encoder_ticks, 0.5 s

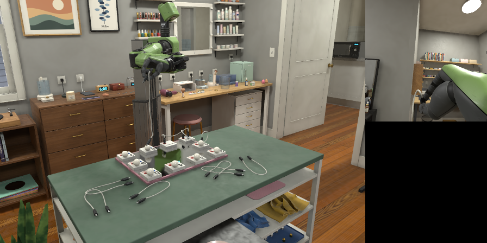R joints 1 85 75 -102 122, 296 -815 1241, -7 -81 -58, -67 -40 63, 0, tips 15 36 124, 16 59 125, 7 44 65, -10 42 58. Torso joints 769. Base. Camera 842 -1920 1415, -32 90 -29, 94 33 -2
2064,3016,2904,883,3437,0,15,36,124,16,59,125,7,44,65,-10,42,58,769,0,0,2048

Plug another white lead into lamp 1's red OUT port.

2064,3016,2904,883,3437,0,16,41,123,16,53,123,7,44,66,-10,42,58,769,0,0,2048
